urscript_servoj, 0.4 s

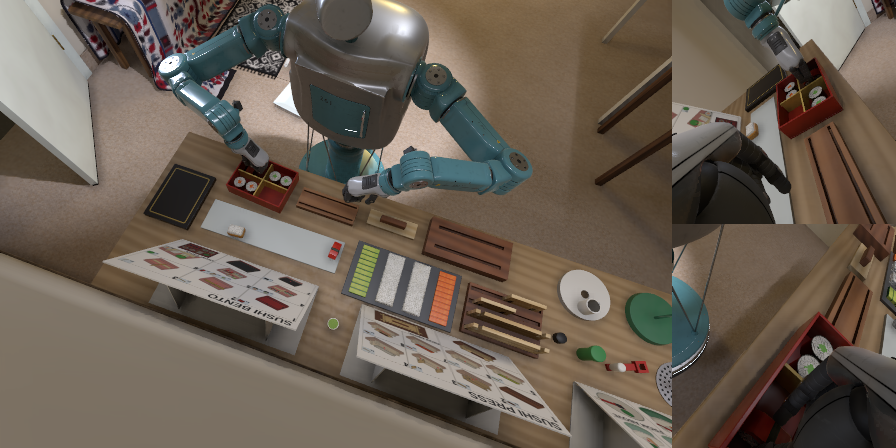R joints 76 48 -58 122 86 -90 -21, 429 -175 35, 0 -31 -95, 2 95 -31, 10, tips 15 29 125, 15 64 125, 6 43 72. L joints 93 63 -62 123 101 -71 -10, 451 178 137, 0 0 -100, -34 94 0, 23, tips 15 -21 124, 15 -74 125, 6 -43 74. Torso joints 170. Base. Camera 879 235 969, -37 -9 -92, -39 92 7
servoj([1.3344, 0.8452, -1.0194, 2.1380, 1.4933, -1.5630, -0.3684]) # right
rq_move(228) # right
set_thumb([0.015, 0.029, 0.125]) # right
set_index([0.015, 0.064, 0.125]) # right
set_middle([0.006, 0.043, 0.072]) # right
servoj([1.6278, 1.0915, -1.0832, 2.1548, 1.7656, -1.2414, -0.1720]) # left
rq_move(195) # left
set_thumb([0.015, -0.021, 0.124]) # left
set_index([0.015, -0.074, 0.125]) # left
set_middle([0.006, -0.043, 0.074]) # left
set_torso([0.170])
set_base([0.000, 0.000, 0.0000])

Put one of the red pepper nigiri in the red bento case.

rq_move(217) # right
set_thumb([0.015, 0.026, 0.125]) # right
set_index([0.015, 0.067, 0.125]) # right
set_index([0.015, -0.073, 0.125]) # left
